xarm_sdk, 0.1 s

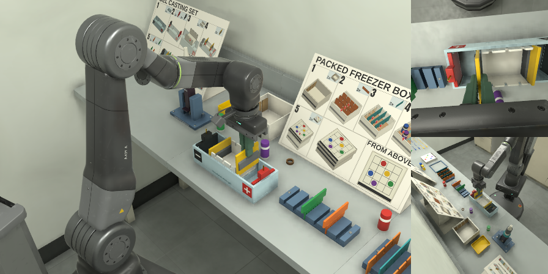R 486 -148 126, 3 -1 -100, 31 95 0, 5. Camera -369 -595 906, 66 45 -60, 52 -85 -6
arm.set_servo_cartesian([485.7, -148.3, 125.5, -179.8, 2.0, 162.2])
arm.set_gripper_position(38)

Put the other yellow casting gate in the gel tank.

arm.set_servo_cartesian([488.7, -149.4, 105.9, -179.5, 0.4, 162.2])
arm.set_gripper_position(0)
